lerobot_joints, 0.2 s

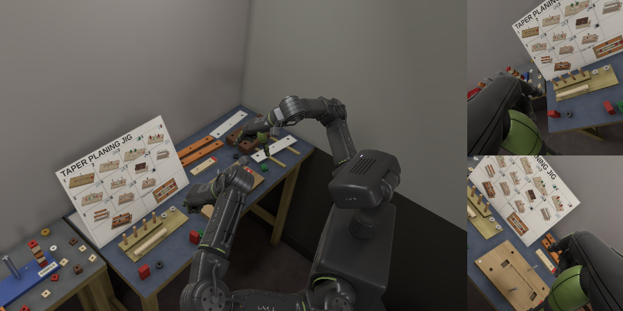R joints 116 60 -74 119 -92 98 -122, 410 -234 352, 0 0 -100, 100 0 0, 72, tips 15 -12 123, 16 105 124, 6 44 75, -10 40 67, -21 39 63. L joints 113 30 -79 109 80 -98 77, 451 66 329, 0 0 -100, -100 0 0, 72, tips 15 12 123, 16 -105 124, 6 -44 75, -10 -40 66, -22 -39 60. Torso joints 432. Base. Camera 161 687 1204, 23 -69 -68, -92 -38 7
{"right_j1.pos": 115.7, "right_j2.pos": 60.2, "right_j3.pos": -73.7, "right_j4.pos": 119.3, "right_j5.pos": -91.7, "right_j6.pos": 98.4, "right_j7.pos": -121.7, "right_grip.pos": 75, "right_thumb_x.pos": 15.1, "right_thumb_y.pos": -12.3, "right_thumb_z.pos": 123.0, "right_index_x.pos": 15.6, "right_index_y.pos": 105.4, "right_index_z.pos": 123.8, "right_middle_x.pos": 5.9, "right_middle_y.pos": 43.9, "right_middle_z.pos": 75.0, "right_ring_x.pos": -10.3, "right_ring_y.pos": 39.8, "right_ring_z.pos": 66.9, "right_little_x.pos": -21.4, "right_little_y.pos": 38.8, "right_little_z.pos": 62.9, "left_j1.pos": 112.7, "left_j2.pos": 29.7, "left_j3.pos": -78.5, "left_j4.pos": 108.7, "left_j5.pos": 79.6, "left_j6.pos": -98.0, "left_j7.pos": 77.0, "left_grip.pos": 75, "left_thumb_x.pos": 15.1, "left_thumb_y.pos": 12.3, "left_thumb_z.pos": 123.0, "left_index_x.pos": 15.6, "left_index_y.pos": -105.5, "left_index_z.pos": 123.8, "left_middle_x.pos": 6.1, "left_middle_y.pos": -43.9, "left_middle_z.pos": 74.8, "left_ring_x.pos": -10.2, "left_ring_y.pos": -39.9, "left_ring_z.pos": 66.4, "left_little_x.pos": -21.7, "left_little_y.pos": -38.8, "left_little_z.pos": 59.8, "t1.pos": 432.4, "forward.pos": 0.0, "left.pos": 0.0, "turn_left.pos": 0.0}

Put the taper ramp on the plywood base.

{"right_j1.pos": 115.4, "right_j2.pos": 60.1, "right_j3.pos": -73.9, "right_j4.pos": 118.8, "right_j5.pos": -92.1, "right_j6.pos": 98.1, "right_j7.pos": -122.2, "right_grip.pos": 75, "right_thumb_x.pos": 14.9, "right_thumb_y.pos": -12.0, "right_thumb_z.pos": 123.1, "right_index_x.pos": 15.8, "right_index_y.pos": 105.6, "right_index_z.pos": 124.2, "right_middle_x.pos": 5.8, "right_middle_y.pos": 43.3, "right_middle_z.pos": 75.1, "right_ring_x.pos": -10.4, "right_ring_y.pos": 39.8, "right_ring_z.pos": 66.9, "right_little_x.pos": -21.0, "right_little_y.pos": 38.8, "right_little_z.pos": 61.7, "left_j1.pos": 112.5, "left_j2.pos": 29.4, "left_j3.pos": -78.8, "left_j4.pos": 108.0, "left_j5.pos": 79.4, "left_j6.pos": -97.7, "left_j7.pos": 76.6, "left_grip.pos": 75, "left_thumb_x.pos": 15.1, "left_thumb_y.pos": 12.0, "left_thumb_z.pos": 123.1, "left_index_x.pos": 15.8, "left_index_y.pos": -105.7, "left_index_z.pos": 124.2, "left_middle_x.pos": 6.6, "left_middle_y.pos": -43.2, "left_middle_z.pos": 75.0, "left_ring_x.pos": -10.2, "left_ring_y.pos": -39.9, "left_ring_z.pos": 66.4, "left_little_x.pos": -21.1, "left_little_y.pos": -38.8, "left_little_z.pos": 60.2, "t1.pos": 432.4, "forward.pos": 18.8, "left.pos": -4.6, "turn_left.pos": -3.0}
